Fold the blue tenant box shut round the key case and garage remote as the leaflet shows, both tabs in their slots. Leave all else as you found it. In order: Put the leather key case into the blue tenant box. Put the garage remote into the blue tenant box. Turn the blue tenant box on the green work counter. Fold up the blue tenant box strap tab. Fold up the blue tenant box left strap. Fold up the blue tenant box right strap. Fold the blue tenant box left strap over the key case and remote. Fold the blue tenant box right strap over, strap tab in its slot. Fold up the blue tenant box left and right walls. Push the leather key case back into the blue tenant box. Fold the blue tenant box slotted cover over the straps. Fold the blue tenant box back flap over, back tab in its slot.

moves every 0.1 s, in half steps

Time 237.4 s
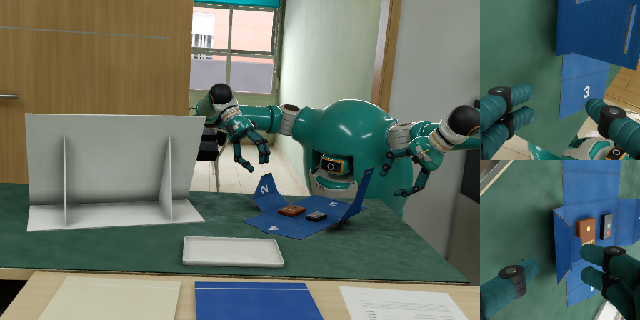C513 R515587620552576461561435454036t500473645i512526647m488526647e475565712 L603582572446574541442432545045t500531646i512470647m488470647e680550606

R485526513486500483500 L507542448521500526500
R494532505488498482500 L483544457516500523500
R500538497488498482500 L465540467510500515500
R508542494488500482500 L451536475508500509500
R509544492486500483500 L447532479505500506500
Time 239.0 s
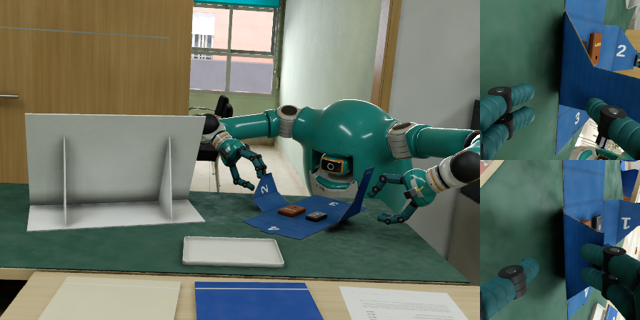C513 R516599620566557451546418466036t500473645i512526647m488526647e472583722 L591594562435557550454418535045t500531646i512470647m488470647e666560598

hold
hold
R515504487 L480500516e504488505
R534506475 L460500533
R537500472 L454498535
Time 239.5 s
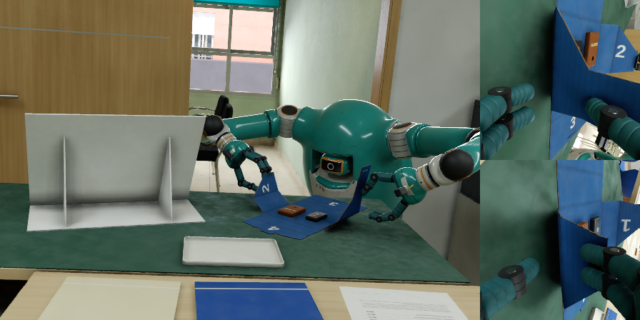C513 R521600617566557451546418466036t500473645i512526647m488526647e473583719 L586594566435557550454418535045t500531646i512470647m488470647e666558598

R531494478 L458498531
R529490479 L462498529
R528490480 L463498530
R521494485 L466506528496500495500
R512500490 L469514522492500491500
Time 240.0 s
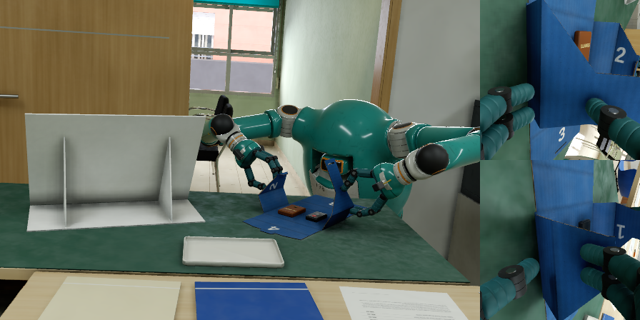C513 R527598612566557451546418466036t500473645i512526647m488526647e476583712 L576594574437560549452420536045t500531646i512470647m488470647e666558598

R508502494 L472514520490500488500
R508502494 L475514520487500485500
R508502494e502494493 L478510518484500480500
R508502494e502494493 L481506515481500474500
R508502494e502496496 L482506512480500472500
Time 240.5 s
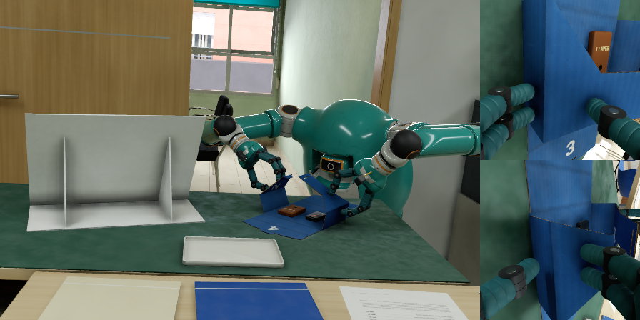C513 R529598610566557451546418466036t500473645i512526647m488526647e477582710 L570598578450577539439436547045t500532646i512470647m488470647e662555597

R508502494e504500492 L482506512479500474500
R508502494 L485506513479500474500
R509502495 L488504510480500475500
L491502505487500485500
L497502503
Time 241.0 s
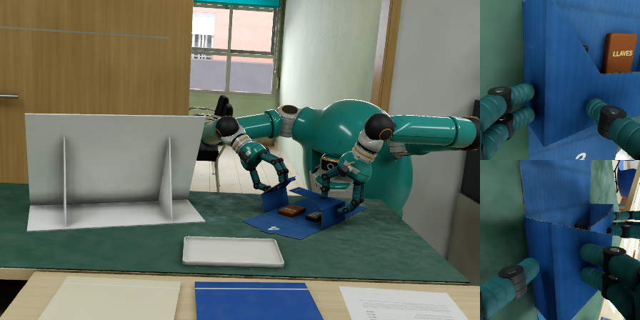C513 R531599609566557451546418466036t500473645i512526647m488526647e477582709 L567599580466590526428457555045t500532646i512470647m488470647e655551596

R502500499
hold
R502498499501500502500t500496500i500505500m500505499
R499488498506500508500m500506499
R499478496510500512500t500496500m500506500
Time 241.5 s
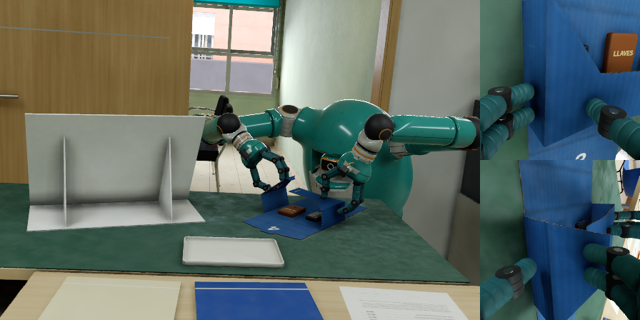C513 R531597609563561453549421463043t500470645i512529647m488530646e478580708 L567599581466590526428457555045t500532645i512470647m488470647e655551596

R504484492510500512500i500503500m500502500
R510496490508500509500 L500498500
R512504490506500508500
R512506490504500507500 L500498500
R511508491504500507500 L500498500
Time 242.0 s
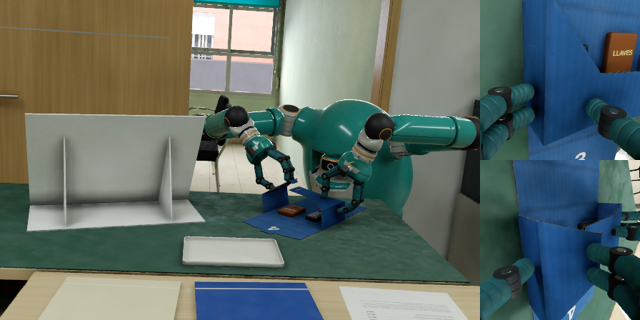C513 R533597606558569457555428459045t500469645i512531647m488531646e481575702 L567599581466590526428457555045t500532645i512470647m488470647e655551596

R509506492504500505500
hold
R502502499501500502500
hold
hold
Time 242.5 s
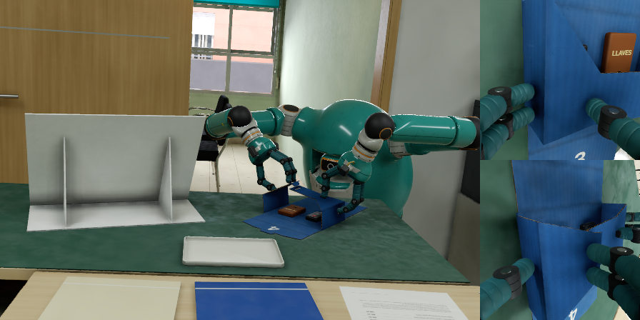C513 R534597606557571458557429458046t500469645i512531647m488531646e482574700 L567599581466590526428457555045t500532645i512470647m488470647e655551596

Ri500499500 L500498500
L500496500
R502500499 L500496500
R503502497501500502500 L500496500
Ri500499500
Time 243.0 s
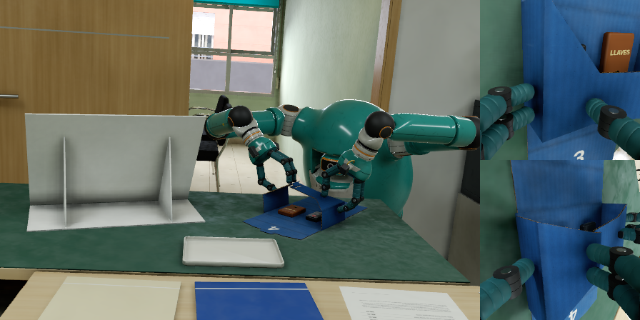C513 R535598605556571458557430458045t500469645i512531647m488531646e482573700 L567598581466590526428457555045t500532646i512470647m488470647e655551596

R503504497503500503500
R505504496
R505504496503500503500
Ri500499500
hold
hold
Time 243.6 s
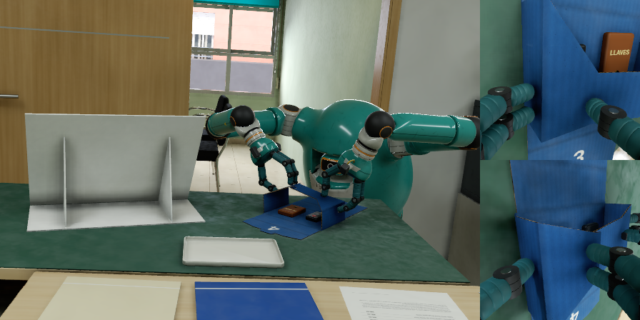C513 R535598605555573459559432456045t500469645i512531647m488531646e483573699 L567598581466590526428457555045t500532645i512470647m488470647e655551596

R503502497503502503500
R506504495506502508500i500498500
R508506494506500511500
R506506495507500512500
R506508495510500512500
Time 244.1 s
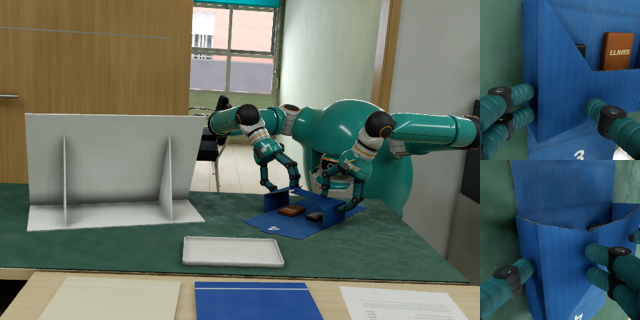C513 R537599604549579463563438453045t500468645i512530647m488531646e486570695 L567598581466590526428457555045t500532646i512470647m488469647e655551596

R506506495510500512500
R505508496509500511500
R505506496505500509500
R502506499i500500501e505488493
R500502500501500502500i500501500
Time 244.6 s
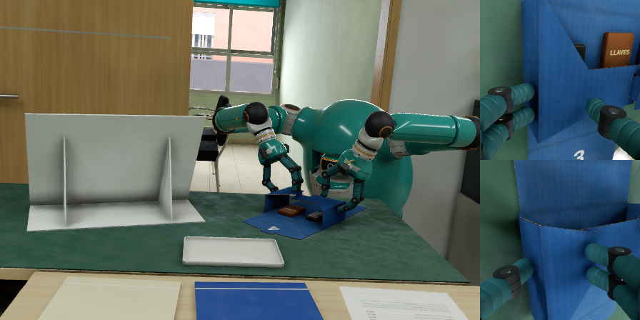C513 R538601603543585468568447449045t500468645i512530647m488531646e489566692 L567598581466590526428457555045t500532645i512470647m488469647e655551596

hold
hold
Ri500499500
hold
hold
R498500501
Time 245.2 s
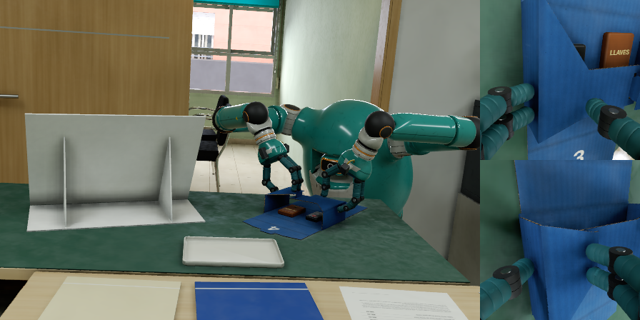C513 R538601603543585468568447449045t500468645i512531647m488531646e489566692 L567598581466590526428457555045t500532645i512470647m488469647e655551596

R497500503
hold
R498500501
R497500503
hold
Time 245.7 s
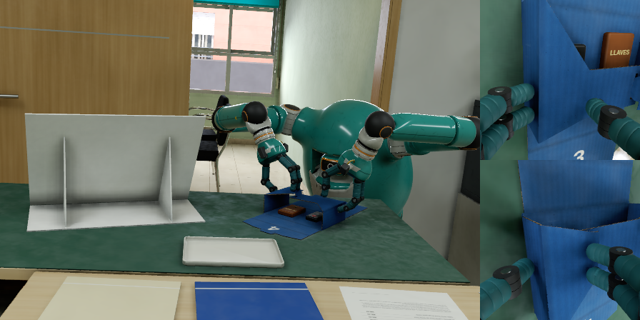C513 R537601604543585468568447449045t500468645i512531647m488531646e489566692 L567598581466590526428457555045t500532645i512470647m488469647e655551596

hold
hold
hold
R498502501i500498499
R497502503
R497500503
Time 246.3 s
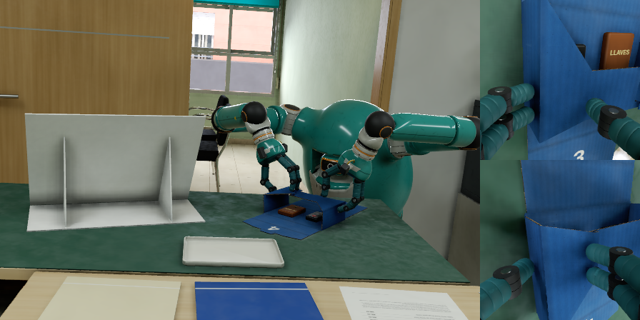C513 R536601604543585468568447449045t500468645i512531646m488531646e488566693 L567598581466590526428457555045t500532645i512470647m488469647e655551596

hold
hold
hold
R502502499
R503502497i500499500
R503502497
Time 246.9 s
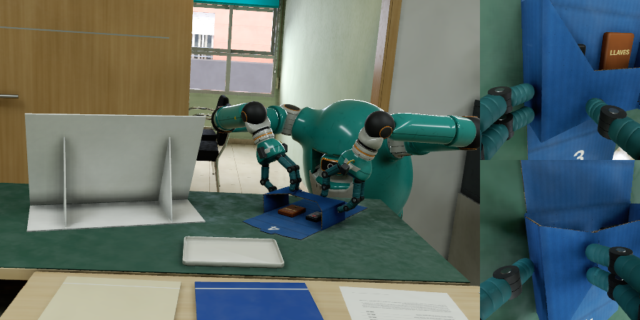C513 R537601604543585468568447449045t500468645i512530646m488531646e488566692 L567598581466590526428457555045t500532646i512470647m488469647e655551596

hold
R502500499i500499501
R502500499
Ri500500501
hold
hold
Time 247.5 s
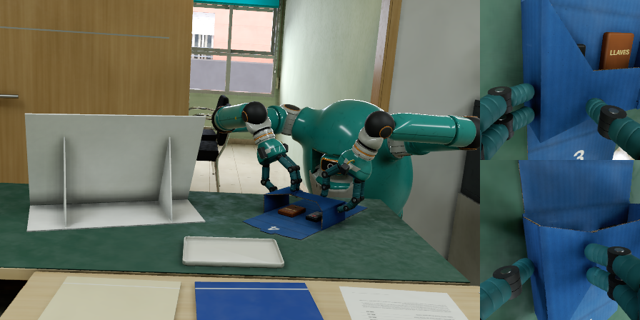C513 R537601604543585468568447449045t500468645i512530647m488531646e489566692 L567598581466590526428457555045t500532645i512470647m488469647e655551596

R507496496510500512500 L497500500491500486500e479484499
R515490496516500523500 L493500501483502475500
R516490495512502518500 L488500502486504483500
R514496499505506506500 L490502503495506494500
R519498510501518502500i500501499 L491500502499518498500
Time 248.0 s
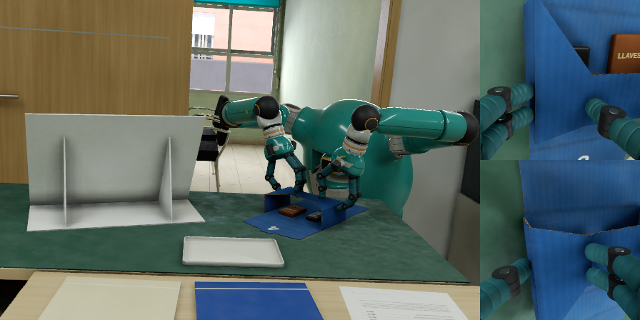C513 R539600603532591475572459444047t500467645i512530647m488531646e495560687 L565598581478596518426471560046t500532646i512469647m488469647e648548596

R523500522500530500500t500502500 L492500499500530500500
R526500525499536498500t500503500 L489500499501536502500
R529500526499538498500t500504500 L487500497501538502500i500502499m500503499
R530500524500538500500 L487500500501538502500i500503499
R531500522500538500500t500505500e498478504 L486500501500538500500
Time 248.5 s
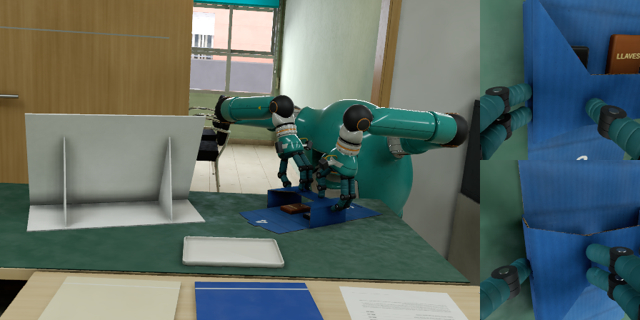C513 R546600610522592466551460424047t500466646i512531646m488531646e491557691 L563598580484596525448471580047t500532646i512468647m488468647e641550594

R529500520499536498500e503476503 L484500503500538500500m500504500
R528500518499536498500 L483500504501538502500i500504500
R528498516499538498500t500505499 L482500507501538502500
R530500514500538500500 L481500508500538500500m500505499
R529500513500536500500 L479500509500538500500i500505499
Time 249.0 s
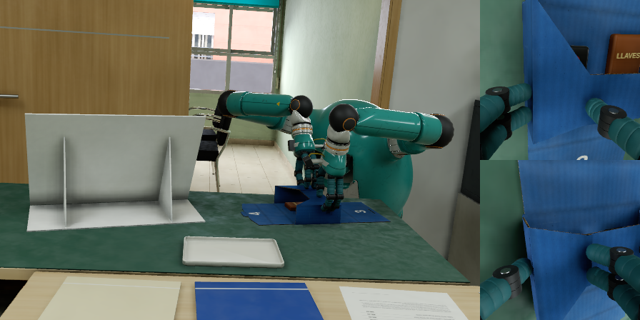C513 R553600615509592461521460411046t500467646i512531646m488531646e494551690 L559598581494596528479471593047t500532646i512468647m488468647e631551594

R529498510497536500500 L480500511501538502500
R528498508497538500500t500505499 L479500512501538502500i500505499m500505499
R526500507500538500500 L479500515500538500500i500505499m500506499
R527498504500538500500 L477500516500538500500e458496509
R525498503497536500500 L479500515503536500500e462496510
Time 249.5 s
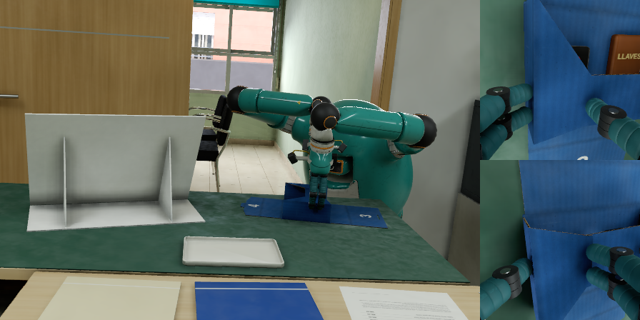C513 R560600618495592460490460409046t500467646i512531646m488531646e502547684 L554598583504596528512472595046t500532646i512469646m488469646e620551596

R518498503497526500500t500506499 L486498511503528500500i500505499
R509498505500514500500 L491498505500516500500
R505496509500506500500e506488501 L492498494
R503496513 L494498487i500504500m500504500
R502498512 L497498490i500500501m500501500
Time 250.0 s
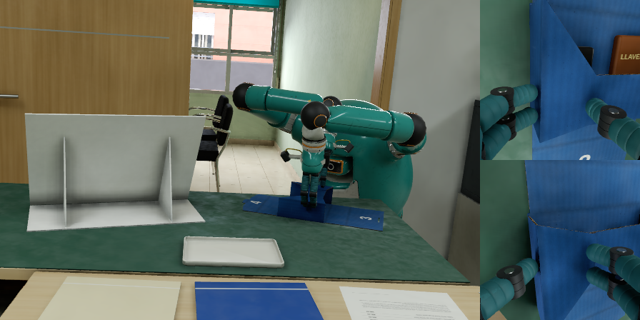C513 R563599620490591461478459411041t500472645i512531646m488531646e505544683 L552597583508596528525471592041t500532646i512473646m488473646e614551598

Rt500497500 Li500497501m500497501
Rt500496501
Rt500496501 Li500497500m500496500
R498494501t500503501i500497501m500497501 L502496499m500498500
R496466501501492502500t500505500i500489500m500489500 L510476497500490500500
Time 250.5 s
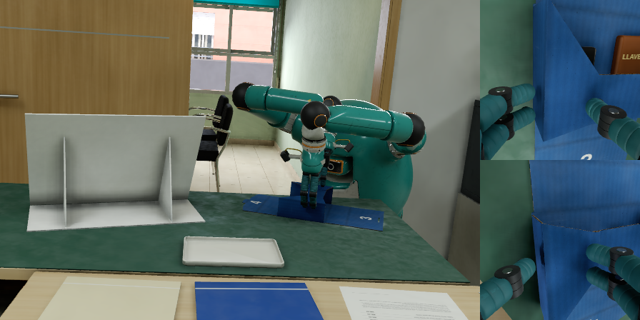C513 R563599621490591461478459411044t500470646i512531646m488531646e505544683 L551597582508596528525471592044t500532646i512470647m488470646e614551598

R492436499504484502500 L520456496499480498500
R485434497508474504500t500506500i500495500m500495500 L530460502496472498500
R479450494509468505500t500501500 L535476505496466498500
R477466491509464505500t500507498i500496499m500496499 L537486504499464498500
R477474488509464505500t500503500i500498500m500498500 L536490507499464498500
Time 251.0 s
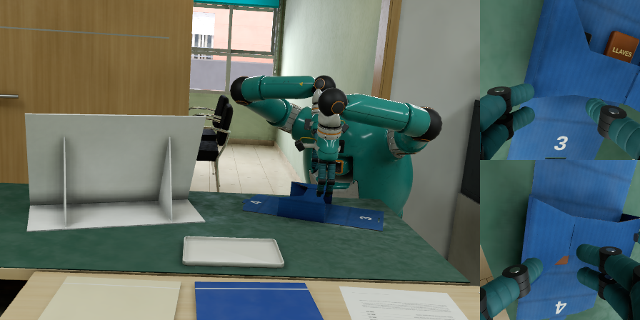C513 R559584620496594465502465406028t500477645i512522646m488522646e503540686 L559589583501596527499473596045t500532646i512469647m488470646e626547596

R476482489511464507500t500507498i500495499m500495499 L536494507496464498500
R476488489509464508500t500500501i500500501m500500501 L536496507496464498500
R477492488508464506500e498500501 L538498508497466497500
R476496486509464505500 L538500508499466498500e555488504
R476498486509464505500 L538502508499464498500
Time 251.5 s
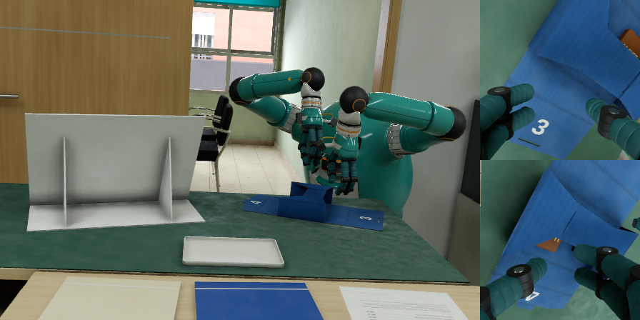C513 R552581617502596473536474410023t500480645i512520647m488520647e502540687 L569588585495597523466477591045t500532646i512469647m488470646e642545596

R477502488509464505500 L538502508496464498500
R477506488509464505500 L536504507496466498500
R477508488509464505500 L536506507497466497500
R477512485508464506500 L538508508497464497500
R476514486509464508500 L538508508497464500500
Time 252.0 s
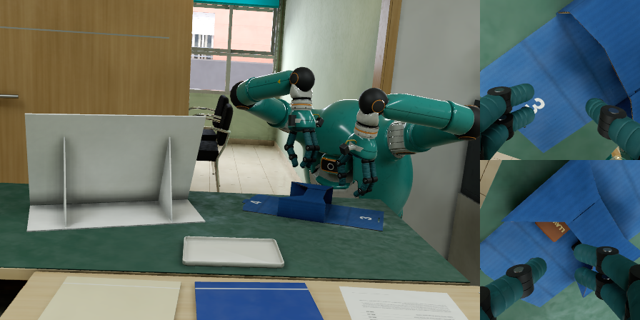C513 R546583613505598483565484426024t500479646i512520647m488521647e504544684 L579589587490598517437480575045t500532645i512469647m488470646e656544598

R476518486509464508500 L538508508497466500500
R479522486509464505500 L538510508497466497500
R476526486509464505500 L536512509497464497500
R476532486509464505500 L536514509496464498500
R477542485508464506500 L538518508496466498500
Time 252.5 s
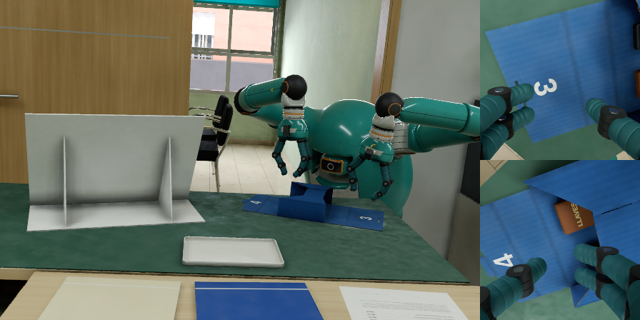C513 R540590610504600493587493452024t500479646i512520647m488521647e507548680 L589592589487599509415484551045t500532646i512469647m488470646e669545602

R479552486508464506500e513518487 L536522509497466497500
R480560488508470506500 L535530508497466497500
R485562491507478505500 L530536509499470498500
R492554494503486503500 L519526505500484500500
R496542495 L506508501500496500500
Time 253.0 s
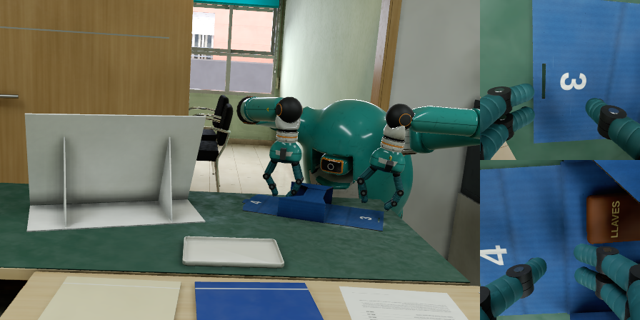C513 R535605607500600500597500475024t500479646i512520647m488521647e509555677 L598600591486599504405486526045t500532645i512469647m488470646e678547606

R499532498500498500500 L500500500
R498528501
R500526500
R500522500
R500524500
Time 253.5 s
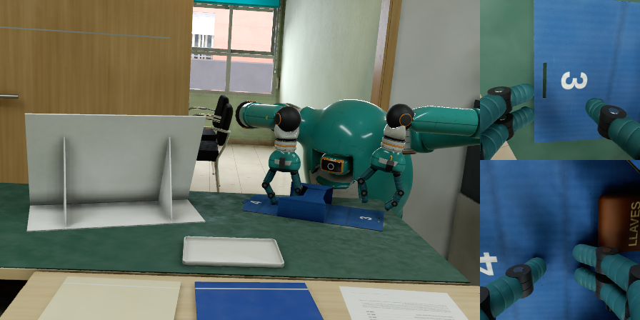C513 R535610607500600499597500476023t500479645i512519646m488520647e509559677 L598600591486599504405486526045t500532646i512469647m488470646e678547606

Ri500501500
hold
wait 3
Ri500502501 L498502494
hold
Rt500500501
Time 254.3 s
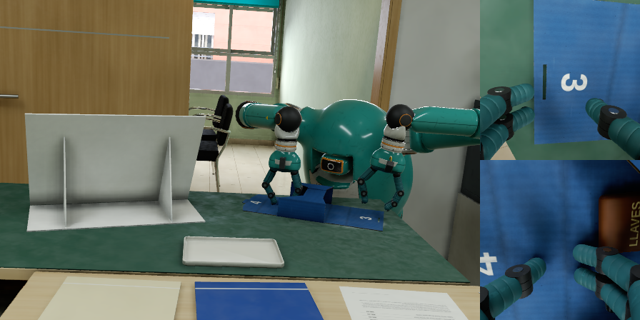C513 R535610607500600499597500476024t500479645i512519646m488520646e509559677 L598600590487599504405486527045t500532646i512469647m488470646e678547606

hold
hold
L498518491
Ri500502502 L497532484500502500500
L497534487
L498528494
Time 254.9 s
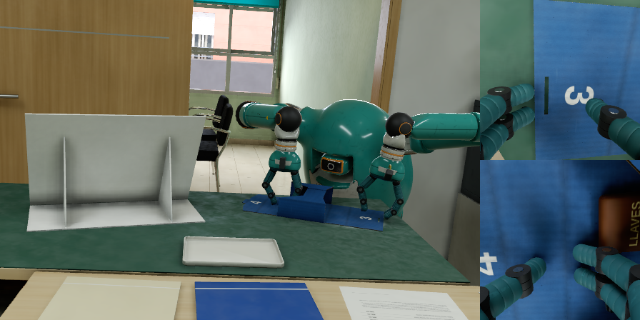C513 R535610607500600499597500476023t500479645i512519646m488520646e509559677 L597606588487599504405486527045t500532646i512469647m488470646e677548605

Ri500503502 L497522497
L500518497
hold
L499506498
hold
Ri500504502
Lm500499501
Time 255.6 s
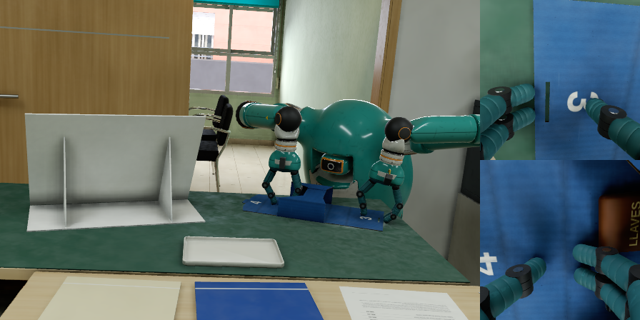C513 R535610607500600499597500476023t500479645i512519646m488520647e509559677 L597608588487599503405486527044t500532646i512470646m488470646e677548605

L492504499i500499501
L486502499m500498501
L482502500
L482502500
Ri500505502 L484502500m500501500
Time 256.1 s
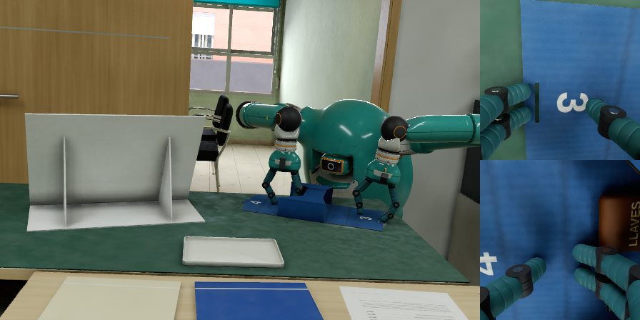C513 R535610607500600499597500476023t500479646i512519646m488520647e509559677 L595608588487599504405487527049t500532646i512466647m488466647e675548604

L487500500i500503500m500503500
L489494499501500504500i500505499m500505499
L492486499i500507499m500507499
L492474499501500504500i500509499m500509499e501488504
Ri500506502 L489466499i500510498m500510498
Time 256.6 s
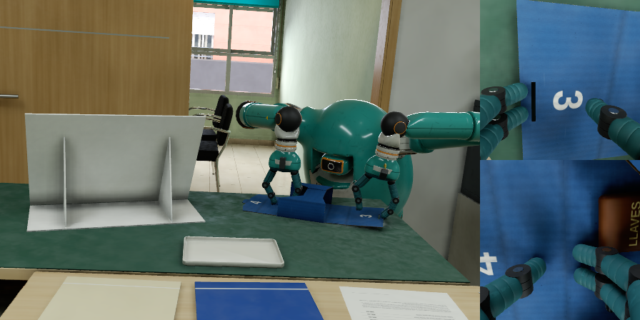C513 R535610607500600499597500475023t500479646i512519646m488520647e509559677 L594604589486599504405485527051t500531645i512464648m488464648e674547604

L483458501i500511498m500511498
Rm500501501 L477454503i500512498m500512498
L470454504i500513498m500513498
Rm500502501 L465460508500500500500i500514497m500514497
Ri500507502 L474476506i500514497m500514497
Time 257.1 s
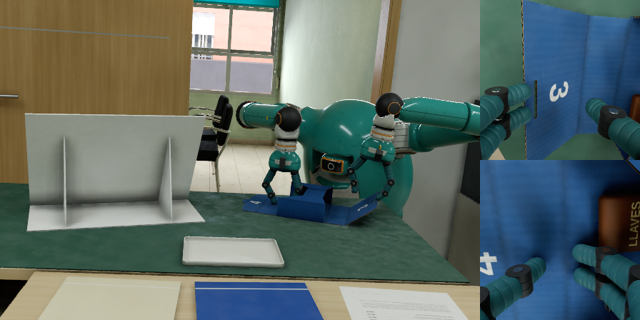C513 R535610607500600499597500475023t500479646i512519646m488520647e509559677 L589592590487599503405487527047t500531645i512468646m488468646e670544603

L484494503i500513498m500512498
Lm500511498
L492506499m500510499
R497502497500500500500i500507502 Lm500509499
Li500508499
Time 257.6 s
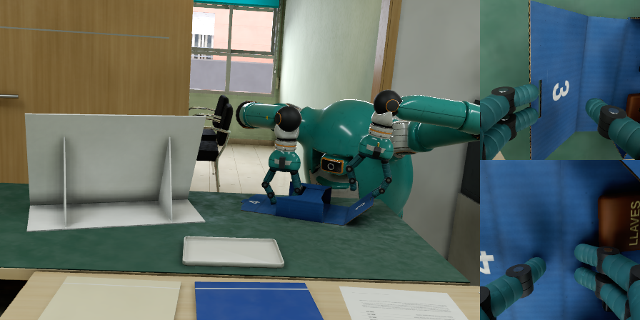C513 R535610607500600499597500475025t500479646i512522647m488521647e509558677 L588592590487599504405487527038t500531645i512476645m488476645e668544602

Rm500501500 Li500505500m500505500
Rm500500499 Li500494501m500495501
R500500500i500503501m500499499 Li500492501m500492501
Li500492501m500492501
Rt500500499i500502500
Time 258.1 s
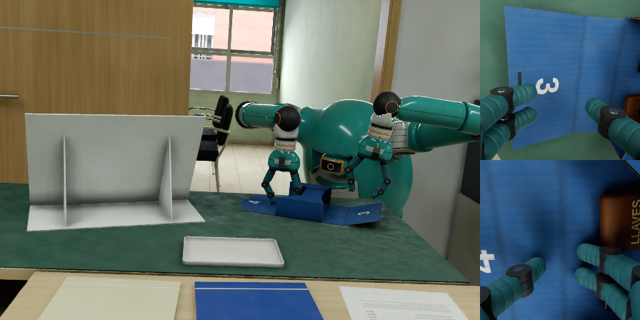C513 R534610607500600499597500475026t500479646i512523648m488520646e509558677 L588592590486599504405486527043t500531645i512471646m488471646e668544602

Ri500501500
hold
Rt500498500i500501500m500502500 L512504496
L528508490501500504500
L538514477504500515500
L539520463507500528500
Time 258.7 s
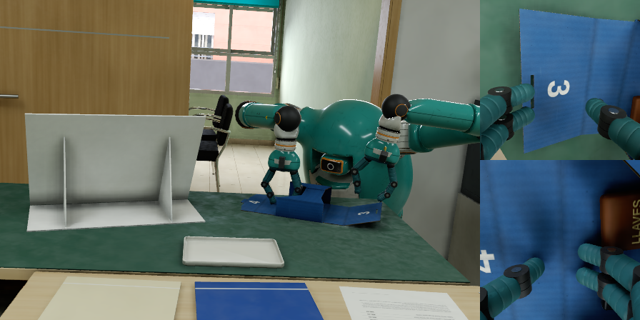C513 R535610607500600499597500475028t500477645i512524647m488522646e509558677 L593594587481598505406481527044t500531645i512470647m488470646e675546605

Ri500499499 L530532458509500534500
Ri500498499 L521544462510500531500
L506544472508500529500
L495534484508500529500
L484516493507500528500
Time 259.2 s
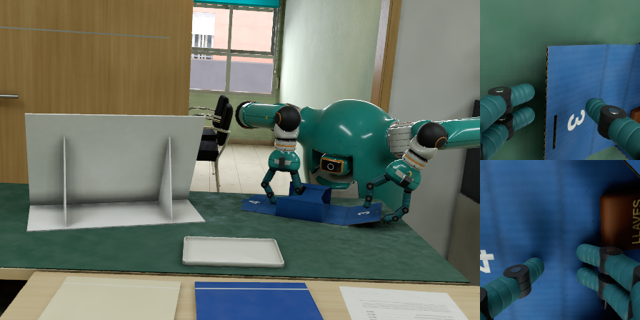C513 R535610607500600499597500475028t500477645i512522646m488522647e509558677 L596603579454588513416452524045t500531645i512470647m488470646e686549611

L471498503506500526500
L464482509506500523500
L463474512505500519500
L460466512504500515500
L456460513503500510500
